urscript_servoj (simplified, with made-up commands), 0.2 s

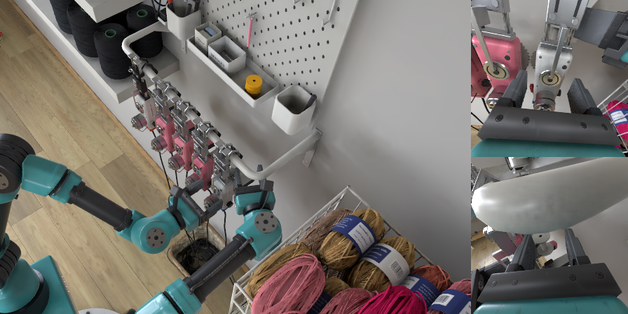R joints -10 31 60 67 58 -87, 733 -81 1362, 38 92 -2, 92 -38 1, 50. L joints -36 28 113 -127 63 130, 633 -48 1282, 99 15 -6, 15 -99 0, 70. Camera 363 -499 2321, 33 42 -85, 84 -54 6
right: servoj([-0.1665, 0.5403, 1.0431, 1.1721, 1.0183, -1.5135])
right: rq_move(121)
left: servoj([-0.6320, 0.4802, 1.9794, -2.2199, 1.1070, 2.2678])
left: rq_move(65)

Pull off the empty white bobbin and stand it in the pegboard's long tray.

right: servoj([-0.1558, 0.6335, 0.8967, 1.1941, 1.2377, -1.4905])
left: servoj([-0.6105, 0.5009, 1.9410, -2.2334, 1.0852, 2.2615])
